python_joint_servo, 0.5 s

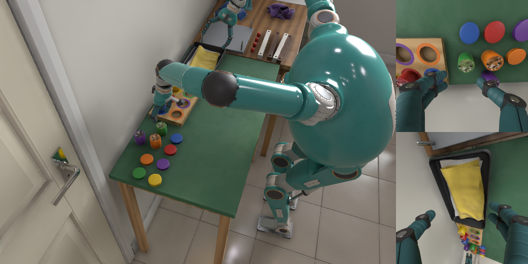R joints 109 98 -85 118 97 -49 -131, 533 -271 136, 40 32 -86, -92 14 -38, 100, tips 0 -59 146, 12 58 147, -12 57 147. L joints 140 66 -125 94 -71 54 129, 595 237 101, 20 -3 -98, 11 99 0, 53, tips 0 36 145, 12 -35 146, -12 -35 147. Torso joints 389. Base. Camera 181 1010 1009, 21 -62 -76, -94 -33 1
right.servo_j([1.909, 1.711, -1.480, 2.055, 1.698, -0.851, -2.290])
right.gripper.move(0.100)
right.move_thumb(0.000, -0.059, 0.146)
right.move_index(0.012, 0.058, 0.147)
right.move_middle(-0.012, 0.057, 0.147)
left.servo_j([2.435, 1.159, -2.174, 1.648, -1.233, 0.941, 2.248])
left.gripper.move(0.053)
left.move_thumb(0.000, 0.036, 0.145)
left.move_index(0.012, -0.035, 0.146)
left.move_middle(-0.012, -0.035, 0.147)
torso.move(0.389)
base.move(0.000, 0.000, 0.000)

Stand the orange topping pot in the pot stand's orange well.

right.servo_j([1.910, 1.711, -1.480, 2.055, 1.698, -0.853, -2.290])
right.move_middle(-0.012, 0.058, 0.147)
left.servo_j([2.399, 1.294, -2.168, 1.665, -1.290, 0.967, 2.242])
left.move_index(0.012, -0.035, 0.147)
